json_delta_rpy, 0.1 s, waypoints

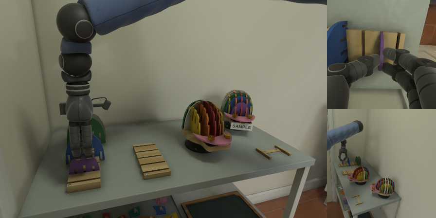R 779 190 893, -4 3 -100, -87 49 5, 1, tips 0 -12 176, 15 11 178, -15 10 178. Camera 266 432 1216, 62 -72 -32, -75 -66 5

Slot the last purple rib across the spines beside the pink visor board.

{"arm": {"position": {"x": -0.3, "y": 0.9, "z": -0.6}, "rotation": {"roll": -0.1, "pitch": -0.1, "yaw": -0.5}, "thumb": {"thumb_x": 0.0, "thumb_y": 22.1, "thumb_z": -10.9}, "index": {"index_x": 0.0, "index_y": -16.2, "index_z": -6.8}, "middle": {"middle_x": 0.0, "middle_y": -17.2, "middle_z": -7.7}}}
